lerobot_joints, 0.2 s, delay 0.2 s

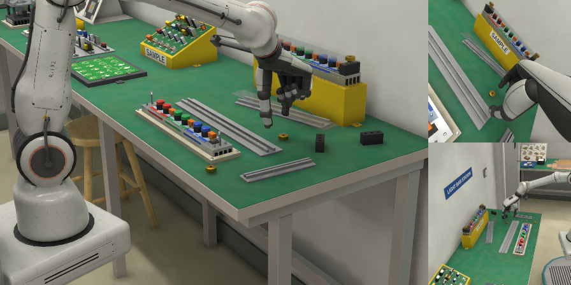R joints 26 6 108 23 45 -70, 615 -157 80, 1 1 -100, 98 18 2, 39, tips 21 25 177, 21 107 178, 9 62 106, -14 57 94, -31 55 85. Torso joints 334. Base. Camera -604 -1176 688, 64 66 -39, 71 -71 -3
{"j1.pos": 25.7, "j2.pos": 6.4, "j3.pos": 107.8, "j4.pos": 23.3, "j5.pos": 45.4, "j6.pos": -70.0, "grip.pos": 28, "thumb_x.pos": 21.0, "thumb_y.pos": 24.9, "thumb_z.pos": 176.7, "index_x.pos": 21.0, "index_y.pos": 107.4, "index_z.pos": 177.7, "middle_x.pos": 9.0, "middle_y.pos": 62.1, "middle_z.pos": 105.6, "ring_x.pos": -14.2, "ring_y.pos": 57.2, "ring_z.pos": 94.2, "little_x.pos": -30.7, "little_y.pos": 55.3, "little_z.pos": 85.1, "t1.pos": 334.2, "forward.pos": 0.0, "left.pos": 0.0, "turn_left.pos": 0.0}

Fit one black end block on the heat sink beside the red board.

{"j1.pos": 31.6, "j2.pos": 17.5, "j3.pos": 94.7, "j4.pos": 24.6, "j5.pos": 59.8, "j6.pos": -92.1, "grip.pos": 28, "thumb_x.pos": 21.2, "thumb_y.pos": 25.8, "thumb_z.pos": 176.7, "index_x.pos": 21.7, "index_y.pos": 107.2, "index_z.pos": 177.9, "middle_x.pos": 8.2, "middle_y.pos": 62.1, "middle_z.pos": 105.4, "ring_x.pos": -14.4, "ring_y.pos": 57.2, "ring_z.pos": 93.8, "little_x.pos": -29.8, "little_y.pos": 55.3, "little_z.pos": 84.5, "t1.pos": 334.2, "forward.pos": 0.1, "left.pos": 0.0, "turn_left.pos": 0.0}
